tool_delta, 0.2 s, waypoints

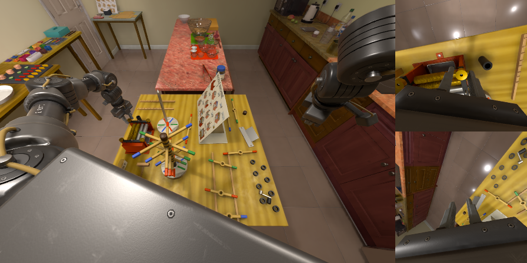R 392 337 304, 42 86 28, -60 49 -63, 26. L -442 642 560, 1 100 0, 41 0 91, 33. Base. Head 22 54. Camera 758, 0 81 59, 100 0 0

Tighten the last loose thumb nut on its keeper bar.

R500500500 L500500499500500440500 B500500500 E500500
